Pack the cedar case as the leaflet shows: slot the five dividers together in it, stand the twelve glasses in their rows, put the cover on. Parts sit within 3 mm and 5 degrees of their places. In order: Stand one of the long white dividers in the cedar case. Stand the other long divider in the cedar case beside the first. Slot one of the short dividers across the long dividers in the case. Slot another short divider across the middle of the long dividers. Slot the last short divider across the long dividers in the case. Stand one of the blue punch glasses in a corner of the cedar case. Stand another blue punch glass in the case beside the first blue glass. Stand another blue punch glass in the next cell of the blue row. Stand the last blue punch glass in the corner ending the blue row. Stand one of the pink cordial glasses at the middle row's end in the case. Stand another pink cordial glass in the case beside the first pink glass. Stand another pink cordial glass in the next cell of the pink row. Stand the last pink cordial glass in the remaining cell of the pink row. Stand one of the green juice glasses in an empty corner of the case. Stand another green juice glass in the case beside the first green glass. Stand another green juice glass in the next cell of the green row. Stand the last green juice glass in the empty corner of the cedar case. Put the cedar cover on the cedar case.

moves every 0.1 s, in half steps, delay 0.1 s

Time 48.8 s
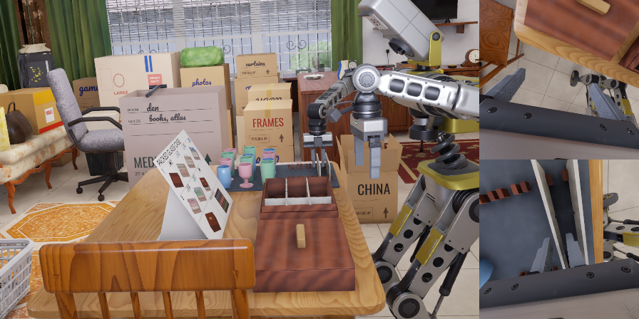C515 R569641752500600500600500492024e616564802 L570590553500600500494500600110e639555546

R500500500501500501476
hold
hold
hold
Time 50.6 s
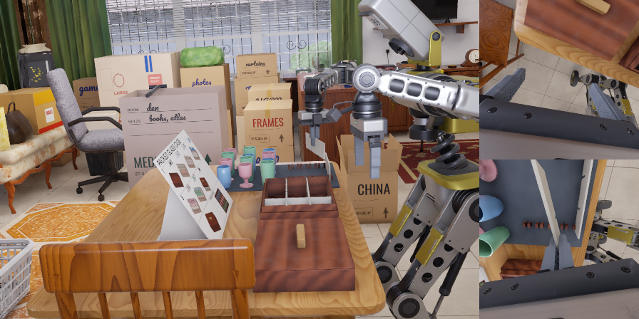C515 R562615730499600501596501527003e595556792 L570590553500600500494500600110e639555546

R476500426500466503500e432484443
R476500426500464503500
R476500426500464503500
R476500426501464501500
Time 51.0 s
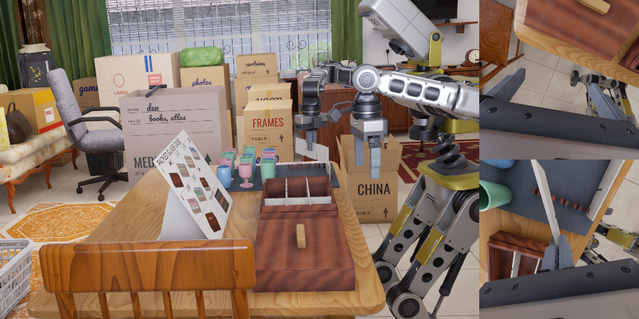C515 R557616713497600501586502552003e580553779 L570590553500600500494500600110e639555546

R475500424501464501500
R475500424500466500500
R476498426499466501500
R476500426500464503500
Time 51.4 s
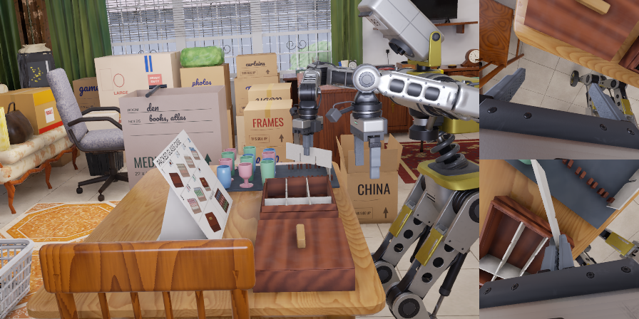C515 R552616697497600501569501573003e570553764 L570590553500600500494500600110e639555546

R476500426503464503500
R476500426501466501500
R476500426500466503500e479496432
R475500427500464503500
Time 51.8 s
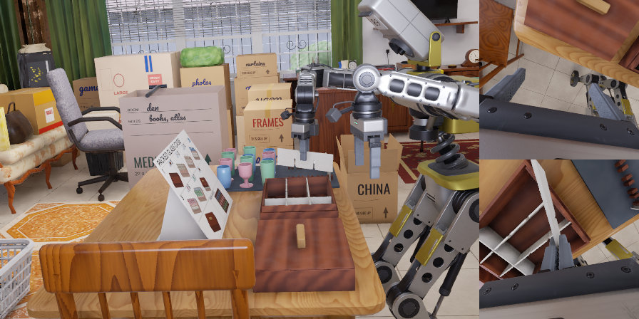C515 R547616680495600501547501588003e564553748 L570590553500600500494500600110e639555546

R476498426501464501500
R476500426501466501500
R478506430501468501500
R480512439501470501500
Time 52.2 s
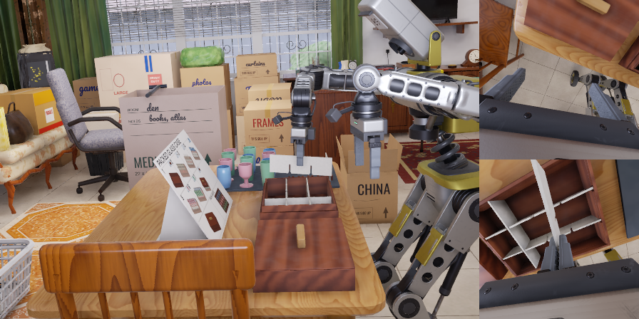C515 R541616664494600501521500598003e562554731 L570590553500600500494500600110e639555546

R487522460500480503500
R493530481500492503500
R496522496
hold
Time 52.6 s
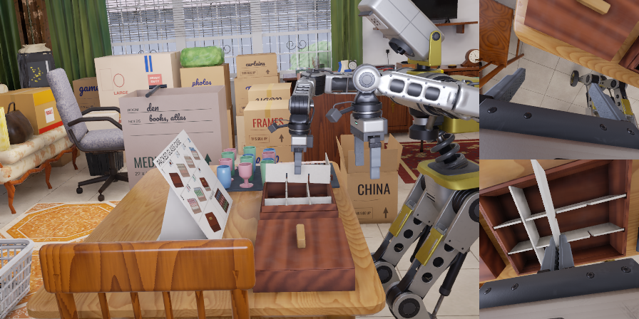C515 R539621656493600501509500600003e562557725 L570590553500600500494500600110e639555546

R500500500500500500500
hold
R500502500
R499510501
R499518501
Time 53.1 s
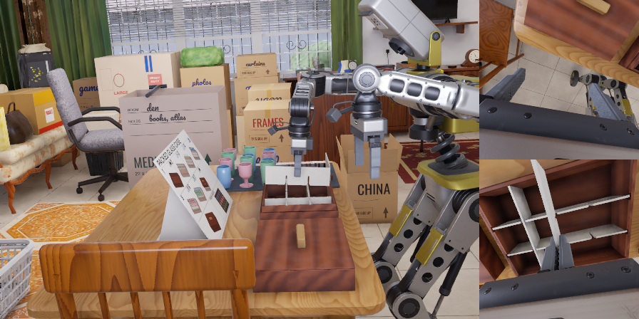C515 R539622656493600501509500600003e562558725 L570590553500600500494500600110e639555546

R499518501500498500500
R500514500
R503512500
R504512499
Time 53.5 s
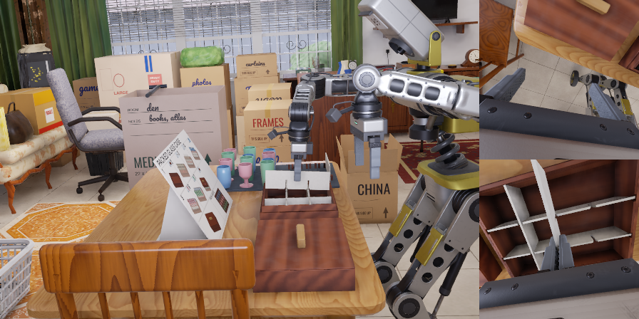C515 R539625656493600501508500600003e562559725 L570590553500600500494500600110e639555546

R503514500
R500518500
R499522501499500493500
R497524500499500487500
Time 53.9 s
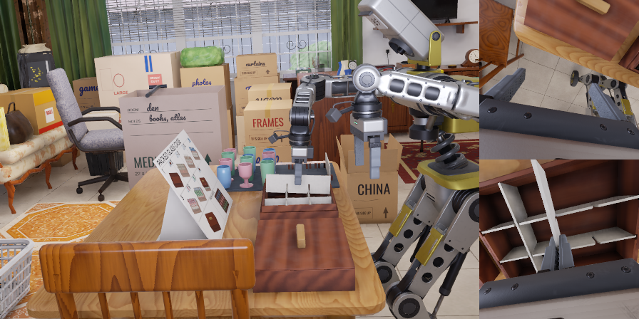C515 R539629656495600501508500600003e562562724 L570590553500600500494500600110e639555546

R497522500
R499518499500500497500
R499518499
R500520500
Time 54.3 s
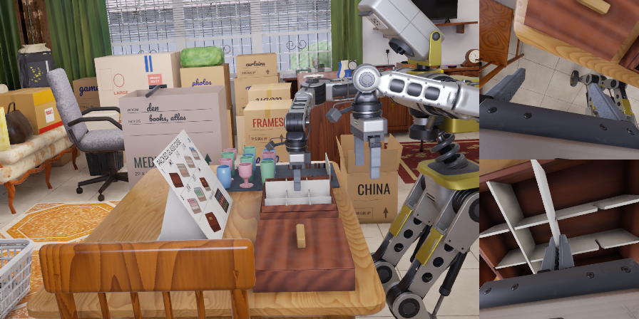C515 R539634656499600501508499600003e562565723 L570590553500600500494500600110e639555546

R500522500
R500524500
R500524500
R500520500
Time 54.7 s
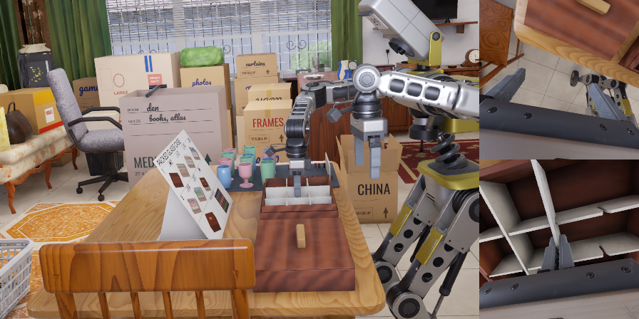C515 R539639656499600501508499600003e562568722 L570590553500600500494500600110e639555546

R500514500
R500508500
R500504500
hold
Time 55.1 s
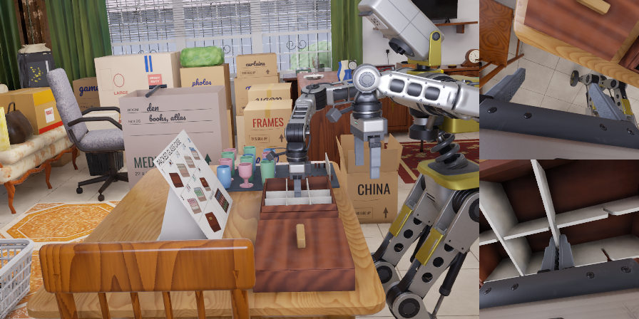C515 R539641656499600501508499600003e562569722 L570590553500600500494500600110e639555546

hold
R500502500500500500521
hold
hold
hold
